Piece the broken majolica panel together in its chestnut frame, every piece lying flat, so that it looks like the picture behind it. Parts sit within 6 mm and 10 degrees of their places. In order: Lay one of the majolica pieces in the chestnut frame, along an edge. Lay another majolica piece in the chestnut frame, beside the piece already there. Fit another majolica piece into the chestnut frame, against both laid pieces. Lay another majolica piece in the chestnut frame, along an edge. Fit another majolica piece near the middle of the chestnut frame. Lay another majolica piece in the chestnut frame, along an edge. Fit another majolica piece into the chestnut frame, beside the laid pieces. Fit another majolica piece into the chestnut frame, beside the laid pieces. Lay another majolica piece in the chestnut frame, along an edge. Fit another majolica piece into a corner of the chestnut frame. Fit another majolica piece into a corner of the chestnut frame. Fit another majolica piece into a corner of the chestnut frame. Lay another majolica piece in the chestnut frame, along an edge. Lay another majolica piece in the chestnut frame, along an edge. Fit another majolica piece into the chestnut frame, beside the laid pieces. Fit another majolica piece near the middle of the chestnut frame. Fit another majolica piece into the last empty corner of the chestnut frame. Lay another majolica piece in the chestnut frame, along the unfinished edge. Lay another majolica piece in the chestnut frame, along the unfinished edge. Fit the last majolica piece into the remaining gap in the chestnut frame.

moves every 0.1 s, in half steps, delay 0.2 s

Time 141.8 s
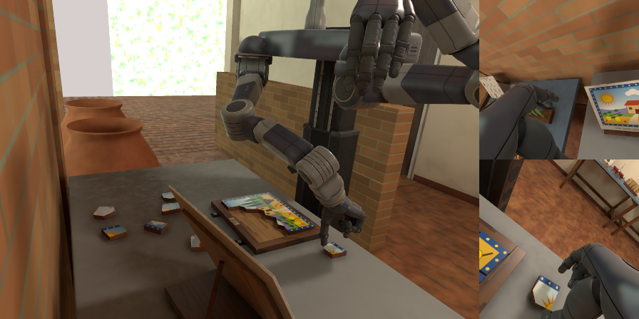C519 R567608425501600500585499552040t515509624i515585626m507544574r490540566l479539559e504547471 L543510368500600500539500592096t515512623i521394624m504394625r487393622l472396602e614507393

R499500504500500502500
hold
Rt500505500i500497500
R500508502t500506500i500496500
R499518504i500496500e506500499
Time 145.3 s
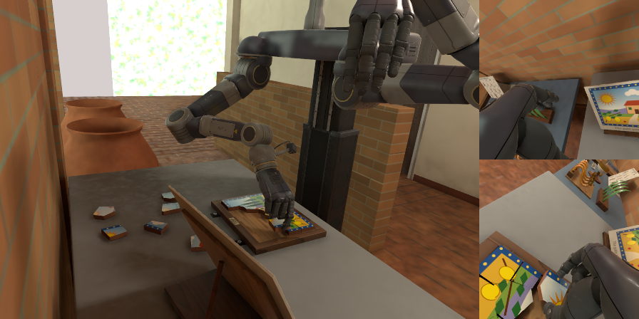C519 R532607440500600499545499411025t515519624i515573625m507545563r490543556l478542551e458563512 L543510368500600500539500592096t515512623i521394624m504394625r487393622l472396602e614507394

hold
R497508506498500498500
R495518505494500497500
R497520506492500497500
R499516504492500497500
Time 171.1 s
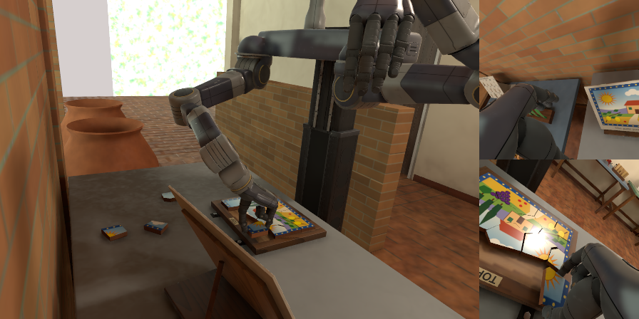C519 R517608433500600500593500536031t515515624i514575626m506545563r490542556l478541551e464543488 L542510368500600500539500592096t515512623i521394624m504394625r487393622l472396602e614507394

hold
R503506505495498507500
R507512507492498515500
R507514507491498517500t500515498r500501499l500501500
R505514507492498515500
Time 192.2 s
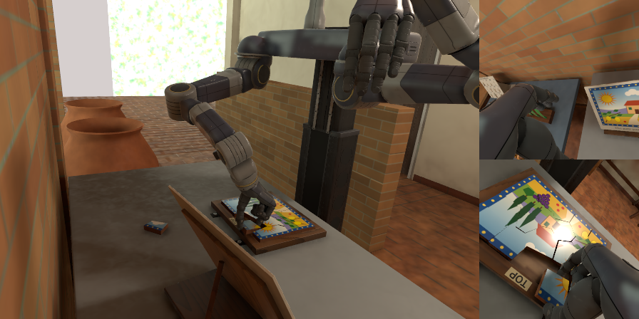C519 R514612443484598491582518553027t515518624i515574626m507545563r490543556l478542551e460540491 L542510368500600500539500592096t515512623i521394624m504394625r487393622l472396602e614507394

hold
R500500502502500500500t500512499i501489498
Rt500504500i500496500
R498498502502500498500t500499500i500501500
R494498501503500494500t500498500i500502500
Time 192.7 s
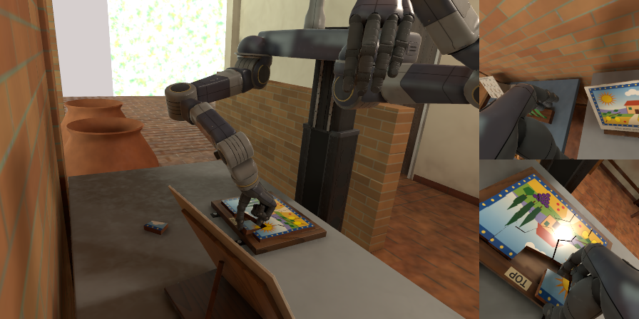C519 R514612443484598492583518553028t515517624i514574626m507545563r490543556l478542551e461540490 L542510368500600500539500592096t515512623i521394624m504394625r487393622l472396602e614507394

R492496501509500483500t500497500i500503500e499508504
R492492501516500472500t500497500i500503500e506516501
R492490501521500467500e515524494
R493490503521500467500t500500499e520526491
R503494507513500478500t500501500i500501500m500499505r500500503l500499504e513516496
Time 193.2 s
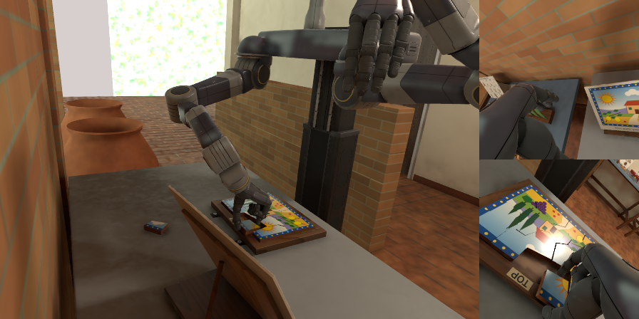C519 R512611443502600504584496554033t515514624i514578626m507545563r490543556l478542551e462543491 L542510368500600500539500592096t515512623i521394624m504394625r487393622l472396602e614507394

R513498510m500499506r500499504l500499503
R518500513m500500506r500498507l501498506
R518502513m500500506
R517502511m500499504r500499505l501499504
R513502508r500500502
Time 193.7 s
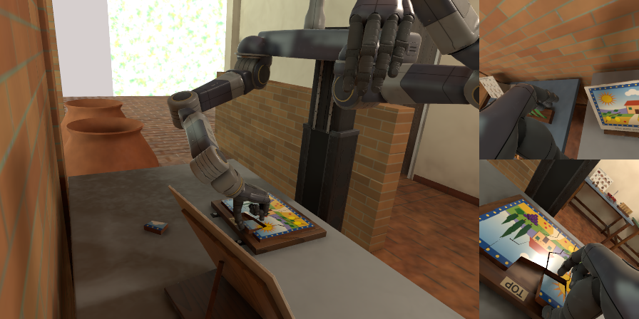C519 R515610444512599510583484554033t515514624i514579626m507544569r490541561l478540555e463546491 L543510368500600500539500592096t515512623i521394624m504394625r487393622l472396602e614507394

R507500505r500500501l500500501
Rm500500501
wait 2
R500492502t500499500i500501500
R496486501500502500500i501501500
R488478502500510500500
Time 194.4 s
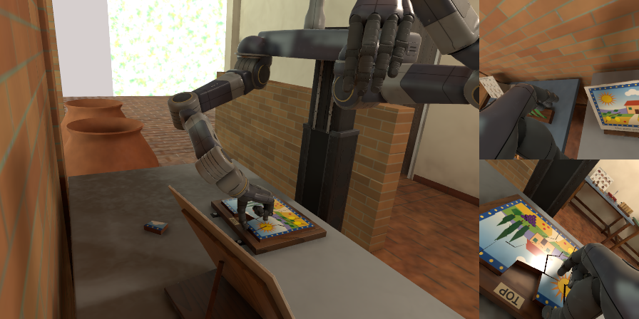C519 R518611445512599510583485554032t515514624i514579626m507543573r490540564l479539558e463546491 L542510368500600500539500592096t515512623i521394624m504394625r487393622l472396602e614507394

R477474503500522502500r500500501l500500501
R459478504497544504500m500500501e452494554
R441486503497562504500e440496580
R431490504497572504500r500500501e444504593
R431490502499576504500e453506598
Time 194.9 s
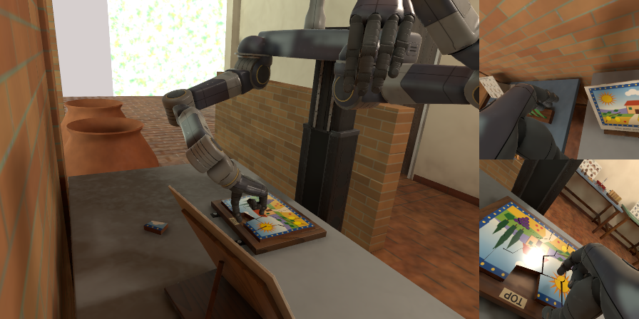C519 R510605445512599506594487532034t515513624i515580626m506543573r490540565l478539559e453545503 L543510368500600500539500592096t515512623i521394624m504394625r487393622l472396602e614507394

R431490502499576504500e462500597
R431494502499576504500e468492592
R431498502501576504500
R431500502501576504500
R429504502501576504500e488484569
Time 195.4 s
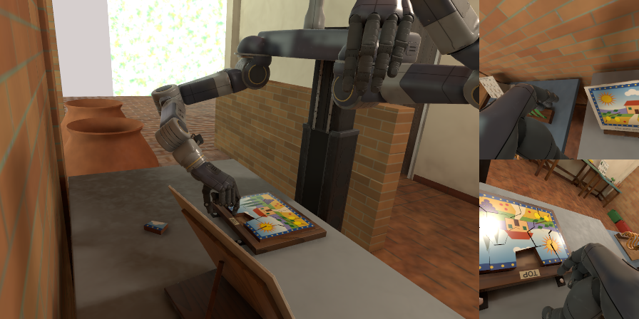C519 R493603445510600498594490468034t515513624i515580626m506543574r490540566l478539559e444545525 L542510368500600500539500592096t515512623i521394624m504394625r487393622l472396602e615507394

R429506502501576504500e488470555
R431506500503574505500
R431508500504574503500
R433510500504574503500e495476518
R436510499504574503500e504512515
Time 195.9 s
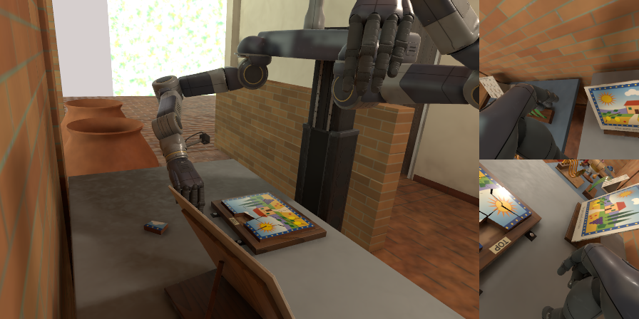C519 R473605444503600496550495413034t515513624i515580626m506543574r490540566l478539559e440539542 L542510369500600500539500592096t515512623i521394624m504394625r487393622l472396602e615507394

R437510499504570501500e508532511
R441510500504564501500e510536503
R453508501502550500500e508528497
R467506501502538500500
R482504501502522500500
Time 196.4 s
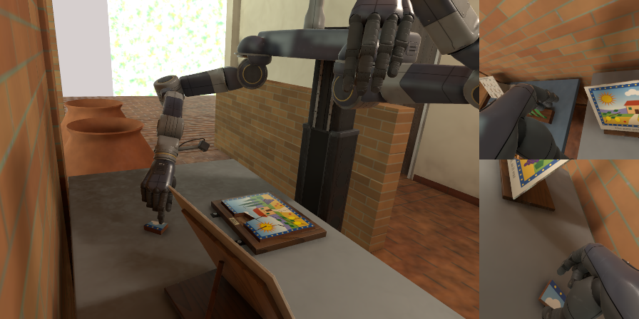C519 R455608444500600499486499401034t515513624i515580626m506543574r490540566l478539559e441541546 L542510368500600500539500592096t515512623i521394624m504394625r487393622l472396602e615507394

hold
R500500502
hold
Rt500503500i499496500
R502508502t500505500i499495500
R502518502i500495500
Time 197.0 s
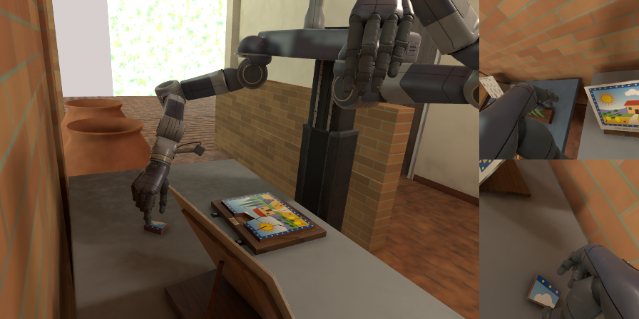C519 R450609444500600500469500405034t515513624i515580626m506543574r490540566l478539559e442544545 L542510368500600500539500592096t515512623i521394624m504394625r487393622l472396602e615507394

R502522502t500504500i500493500
R502520502500500502500t500504500i500493500
R502518502t500504500i500493500
R500516502500500500500t500504500i500493500
R500512502t500504500i500493500
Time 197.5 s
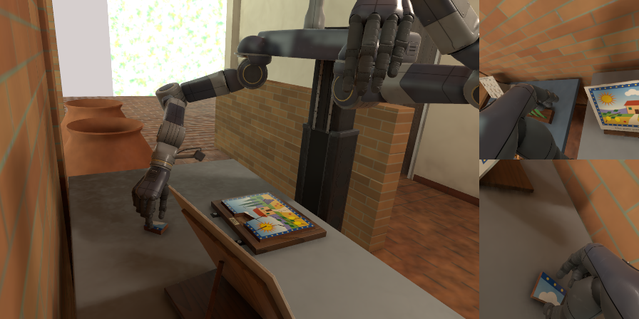C519 R450613444500600500469500405024t515519624i515572626m507543574r490540566l478539559e443547545 L542510368500600500539500592096t515512623i521394624m504394625r487393622l472396602e615507394

R502508502t500502500i500496499
R502506502t501508498i502491497m500500499r500500499l501500499
Rt501513497i502486496m500500497r500500497l501500497
Rt501515497i502485496
Rt501515497i502485496m500500497r500500497
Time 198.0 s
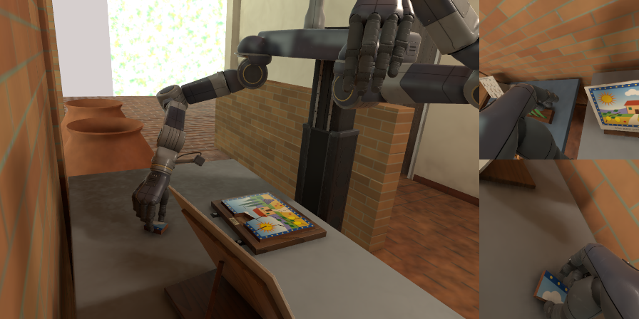C519 R450616444500600500469500405020t515521625i515568626m507543574r490540566l479539559e443548545 L542510368500600500539500592096t515512623i521394624m504394625r487393622l472396602e615507394

Rm500500497r500500497l501500498
R501498504m500500497l501500498
R505482505m500500497r500500497l500500498
R512462504500504500500m500500497r500500497l500500498e492480499
R545454509500516500500e497494492
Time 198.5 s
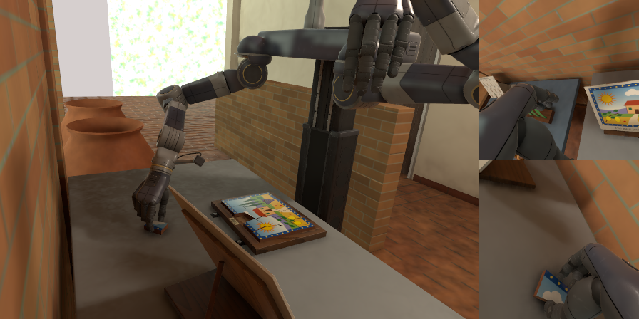C519 R451616444500600500469500405019t515522624i515567625m507544569r490540561l479539555e443548545 L542510368500600500539500592096t515512623i521394624m504394625r487393622l472396602e615507394

R585456514500530500500m500500497r500501497l500501498e507522481
R611464518500538500500e518544460
R616474521500542500500e525550437
R620488520500544500500t502515497m500501498r499501499l500501499e534554416
R620502520500544500500e549558402
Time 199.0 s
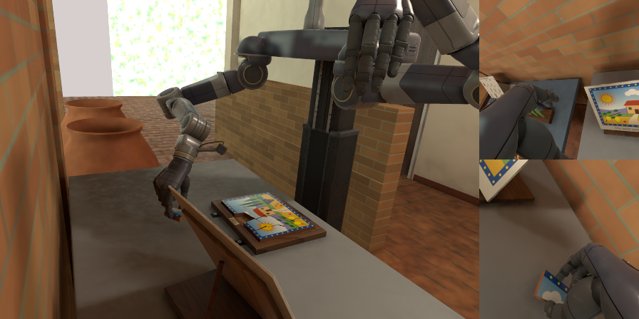C519 R470605447500600500448500415019t515522624i515567625m507544565r490541557l479540552e446554537 L543510369500600500539500592096t515512623i521394624m504394625r487393622l472396602e615507394

R616510521500540502500e563558402
R608514520502536502500t501515497r500502499l500501499e572554411
R583514516502530500500e564540433
R555512514500520500500e545526458
R527506508500510500500
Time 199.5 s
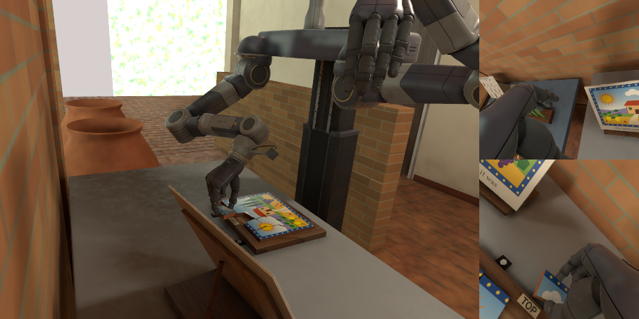C519 R500607452500600500420500440019t515522624i515567625m507545563r490543556l478542551e462568514 L543510368500600500539500592096t515512623i521394624m504394625r487393622l472396602e614507394

hold
hold
hold
R497504504500498500500
R495510503
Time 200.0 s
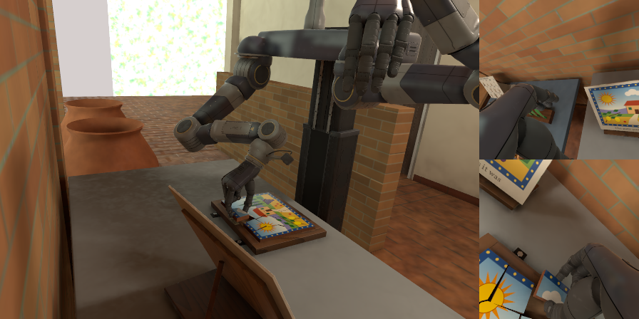C519 R505608453500600500416500446019t515522624i515567625m507545563r490543556l478542551e465570512 L542510368500600500539500592096t515512623i521394624m504394625r487393622l472396602e614507394

R495514503500498500500
R500514502
R500510502
R500506502
hold
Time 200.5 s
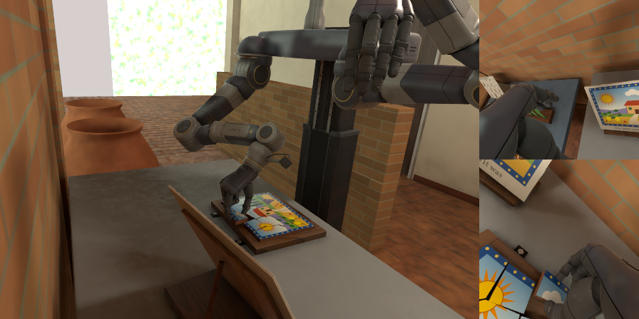C519 R504611453500600500417500445019t515522624i515567625m507545563r490543556l478542551e464571513 L542510368500600500539500592096t515512623i521394624m504394625r487393622l472396602e614507394

R502502502
hold
hold
R499502504498500500500t501511498i502489497
Rt500504499i500496499
R502500502500500498500t500499500i500501500
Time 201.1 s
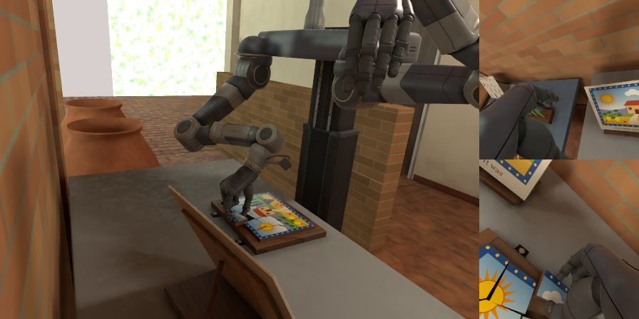C519 R504612453499600500417500445019t515522624i515567625m507545563r490543556l478542551e464571514 L542510368500600500539500592096t515512623i521394624m504394625r487393622l472396602e614507394

R502500502505500497500t500498500i500502500
R500498502507500491500t500497500i500503500
R500494500510500485500t500497500i500503500
R500492500513500482500
R502492500511500481500t500501500i500504500m500499504r500498503l500499503
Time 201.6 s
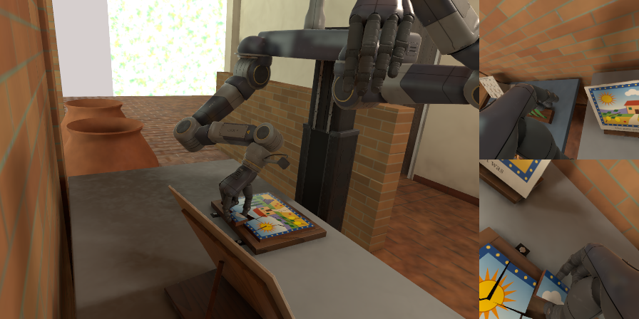C519 R504611453506600505417508445024t515518624i515571625m507545563r490543556l478542551e464571515 L542510368500600500539500592096t515512623i521394624m504394625r487393622l472396602e614507394

R505494505506500489500m500498507r500499503
R513498510i500502500m500498507r500498507l501498506
R516500512m499500506e503498494
R516500512
R515500510500500500500r500500502l500500502
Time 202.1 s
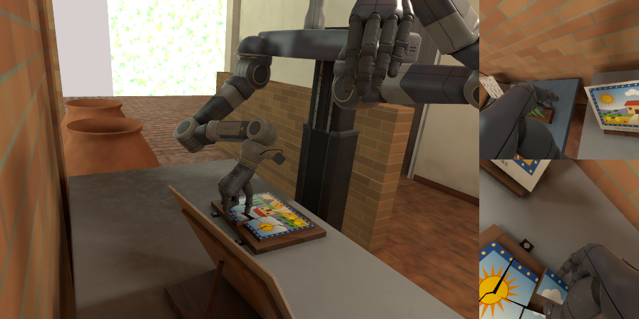C519 R507610454515598510418518446024t515519624i514574625m507543570r490541562l478540556e465572515 L542510368500600500539500592096t515512623i521394624m504394625r487393622l472396602e614507394

R515502510
R513502508
R509500507r500499501
hold
R501500504l501499500
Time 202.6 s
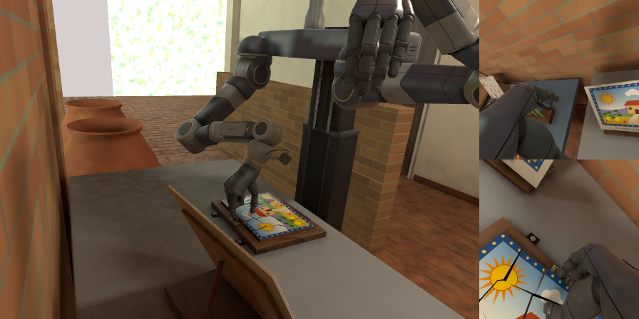C519 R510611456515598510418518446025t515519624i515575626m506543572r490541564l478540558e466573514 L542510368500600500539500592096t515512623i521394624m504394625r487393622l472396602e614507394

hold
hold
R500494502t500496500i500504500m500500501l500500501
R498484502500498500500t500487500i500512500m500500502r500500501
R497468508500492500500t500479500i500520500
R494450515500484502500t500476500i500524499l500500501
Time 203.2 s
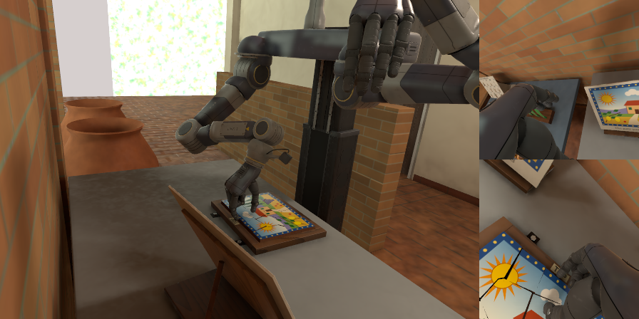C519 R510609456515598511418518445031t515515624i515579626m506543573r490540565l479539559e466572514 L542510368500600500539500592096t515512623i521394624m504394625r487393622l472396602e614507394

R487424532497466504500t500479498i501519498e460466510
R480404552495446505500t500488498i501511498e430434524
R475398563493434505500e405394541
R473404571493428503500e410394576
R473424575493426503500e443442627
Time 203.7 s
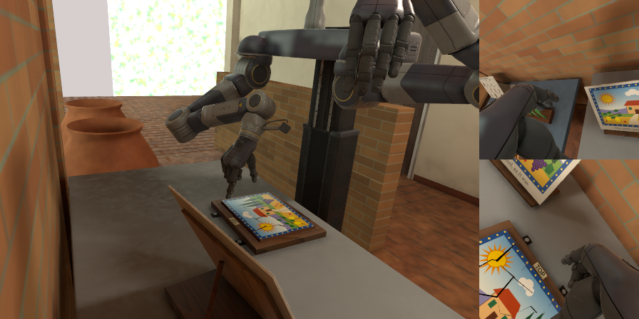C519 R506588466507599511445513418071t515489623i515605624m506543574r490540566l478539560e451557519 L542510368500600500539500592096t515512623i521394624m504394625r487393622l472396602e614507394

R473444575494424501500e475478670
R473464571494426499500
R474478567492430499500
R475490563492434497500
R475498559492436497500
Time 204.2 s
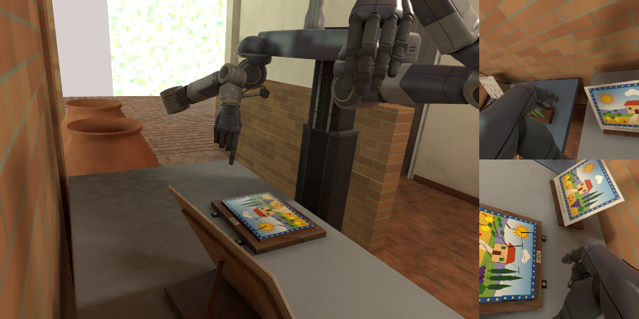C519 R498574485499600507510507401072t515488623i515606624m506543574r490540566l478539560e447549563 L542510369500600500539500592096t515512623i521394624m504394625r487393622l472396602e614507394

R476502553492442497500
R482504540493454495500
R488504527497470495500
R494502513498486500500
hold
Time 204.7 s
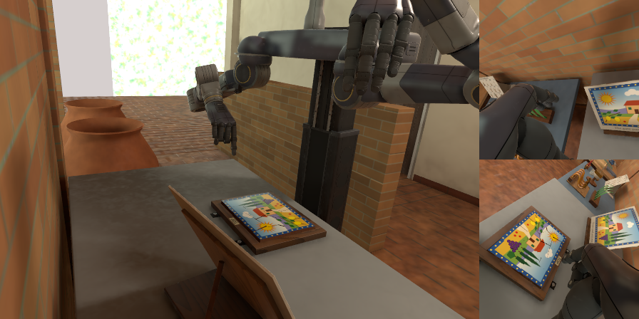C519 R493575497500600500553500415072t515488623i515606624m506543574r490540566l478539560e463552586 L542510369500600500539500592096t515512623i521394624m504394625r487393622l472396602e614507394

hold
hold
hold
hold
hold
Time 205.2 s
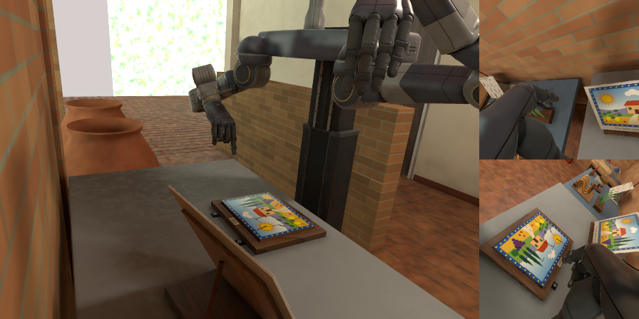C519 R492575497500600499556500417072t515488623i515606624m506543574r490540566l478539560e464553588 L542510369500600500539500592096t515512623i521394624m504394625r487393622l472396602e614507394

hold
hold
hold
hold
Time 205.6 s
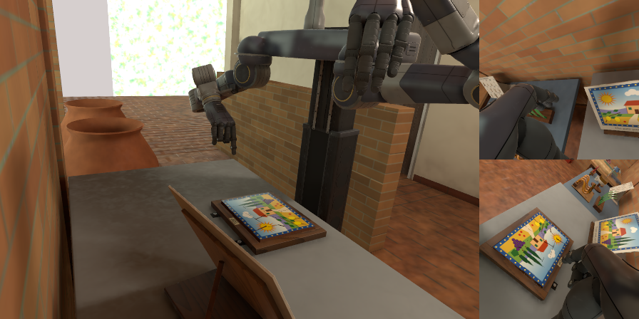C519 R492575497500600499556500417072t515488623i515606624m506543574r490540566l478539560e464553588 L542510369500600500539500592096t515512623i521394624m504394625r487393622l472396602e614507394

hold
hold
hold
hold
hold
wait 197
done
